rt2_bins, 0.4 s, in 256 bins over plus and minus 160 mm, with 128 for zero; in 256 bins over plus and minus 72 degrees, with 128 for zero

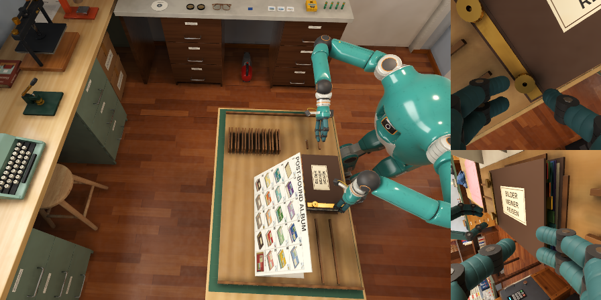R 476 3 913, 20 84 -51, -14 -49 -86, 20, tips 0 -19 145, 12 18 147, -12 18 146. L 505 304 903, 0 0 -100, -78 -62 0, 33, tips 0 26 145, 12 -24 147, -12 -24 147. Base. Camera 1051 547 2002, -10 -47 -88, -98 21 0

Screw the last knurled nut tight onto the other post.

0 128 128 128 128 128 128 215 128 128 128 128 128 128 128 128 128 128 128 125 128 128 152 196 128 127 128 128 130 127 128 130 128 128 128 128
